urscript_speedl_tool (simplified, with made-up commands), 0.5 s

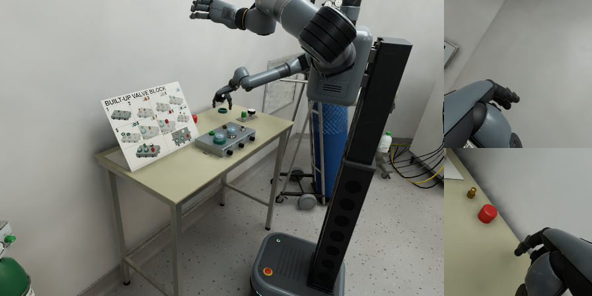R 31 560 1578, 4 99 11, -94 0 35, 53, tips 17 -1 123, 28 94 125, 6 44 75, -13 40 67. L -38 53 1099, -43 21 88, 88 33 35, 96, tips 17 13 122, 29 -106 123, 6 -107 125, -18 -107 121. Base. Camera 1493, 2 47 88, 100 -5 0

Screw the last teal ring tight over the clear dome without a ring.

right: speedl(in_tool([-0.185, 0.064, 0.075, 0.01, -0.05, 0.36]), a=5)
right: rq_move(113)
right: set_thumb([0.000, 0.000, 0.000])
right: set_index([0.000, 0.000, 0.000])
right: set_middle([0.000, 0.000, 0.000])
right: set_ring([0.000, 0.000, 0.000])
left: speedl(in_tool([0.000, 0.000, 0.000, 0.00, 0.00, 0.00]), a=5)
left: rq_move(0)
left: set_thumb([0.000, 0.000, 0.000])
left: set_index([0.000, 0.000, 0.000])
left: set_middle([0.000, 0.000, 0.000])
left: set_ring([0.000, 0.000, 0.000])
set_base([0.000, 0.000, 0.000])
